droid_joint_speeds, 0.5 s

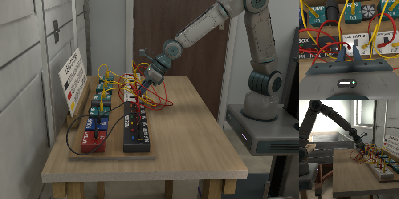R joints -33 19 -28 113 13 16 -3, 619 76 846, 57 0 -82, 1 -100 0, 22. Torso joints 330. Base. Camera 672 1223 1266, -8 -93 -36, -100 7 3

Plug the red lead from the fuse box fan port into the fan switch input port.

[-0.37, -0.32, -0.32, 0.03, -0.34, 0.34, 0.30, 0.80, 0.000, 0.000, 0.000, 0.000]
